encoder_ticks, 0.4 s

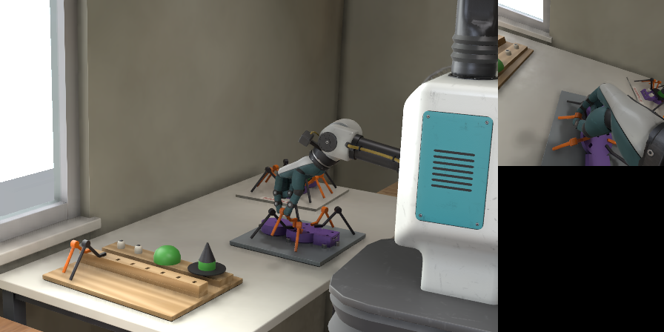R joints 10 56 89 58 -59 24, 496 -518 100, 10 28 -96, 94 -33 0, 1, tips 15 36 124, 16 58 125, 7 45 62, -10 42 56, -22 41 51. Torso joints 400. Base. Camera -240 1175 663, 43 -87 -24, -89 -45 3
2164,2687,3063,2709,1377,2319,1,15,36,124,16,58,125,7,45,62,-10,42,56,-22,41,51,400,0,0,2048

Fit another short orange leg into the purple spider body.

2161,2685,3062,2703,1382,2318,0,17,47,121,18,48,122,7,45,62,-10,42,56,-21,41,52,400,0,0,2048
